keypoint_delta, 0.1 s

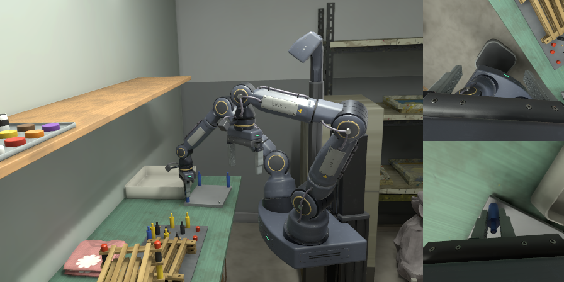R -151 731 1897, 0 100 0, -34 0 94, 18. L 88 383 1212, 0 100 0, -62 0 79, 110. Base. Camera 793, -1 24 97, 100 4 0

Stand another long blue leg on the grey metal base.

R500501500505500487495500515 L500500500 B500500500
